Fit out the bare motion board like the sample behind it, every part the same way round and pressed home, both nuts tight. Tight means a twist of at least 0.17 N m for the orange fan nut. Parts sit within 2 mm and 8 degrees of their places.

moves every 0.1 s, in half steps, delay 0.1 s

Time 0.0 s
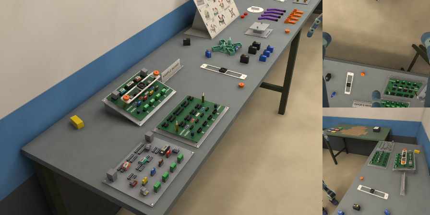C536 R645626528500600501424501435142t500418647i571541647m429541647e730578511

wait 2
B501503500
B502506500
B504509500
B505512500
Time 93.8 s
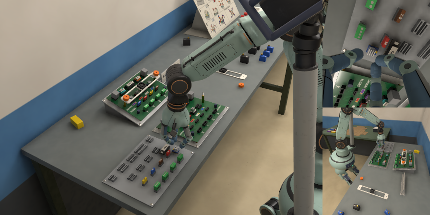C536 R502691471492600505420491559015t500468646i507503646m493503646e583585469

R497532503
R498524501
R498514501
hold
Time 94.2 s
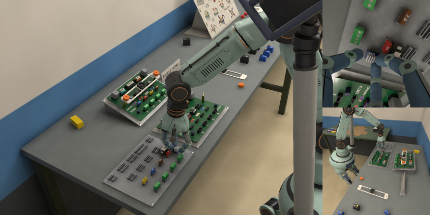C536 R502697472492599506420490558015t500468646i507503646m493503646e580587470

hold
hold
Rt500505500i497499500m503499500
hold
Rt500505500i496499500m503499500
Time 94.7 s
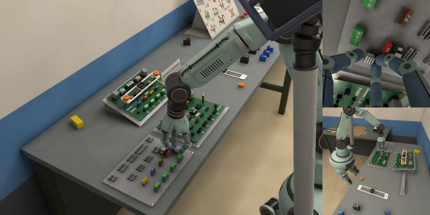C536 R502698472492599506420490558013t500471646i507503647m493503647e579587470

Rt500505500m503499500
Rt500505500
Rt500505500i497499499
Rt500502499i494498497m506497497
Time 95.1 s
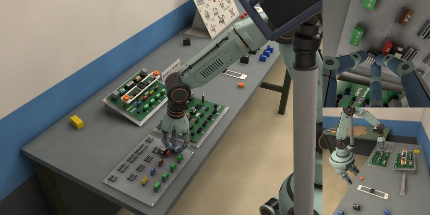C536 R502698472492599506419490558010t500476647i507503648m493503648e579587470

Rt500506497i488494493m512494493
R500496500t500511495i482490488m518490488
R500490500t500512495i482490487m519490487
R500484500t500512495i481491487
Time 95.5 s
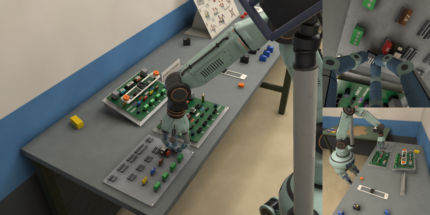C536 R501697472492599506420490558007t500477646i506502647m494502647e579587470

R500482500
R500488500i482491488
hold
hold
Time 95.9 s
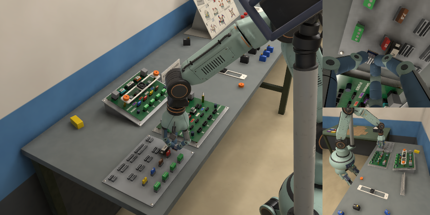C536 R502694472492599506420490558006t500477646i505501647m495502647e581586469

R506482513497510500500
R514464530497522500500
R526462556497540497500
R534470581496558495500
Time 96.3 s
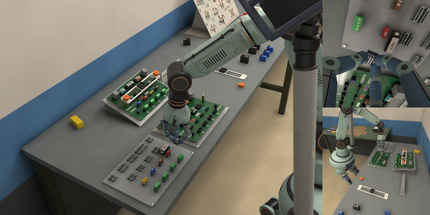C536 R504689476493600506427491568006t500477646i505501647m495502647e584585470

R541476599497570497500
R547482609497574497500
R548490614499574496500
R548496616501576494500
